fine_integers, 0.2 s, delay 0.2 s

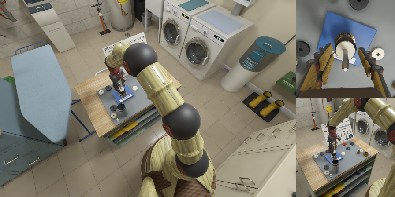R 638 296 927, 1 0 -100, 73 -69 1, 57. Camera 46 184 1732, 48 -10 -87, -19 -98 0
63816,29570,92665,28814,12423,164,5702

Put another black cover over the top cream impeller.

64177,28893,99517,28961,12187,84,6502
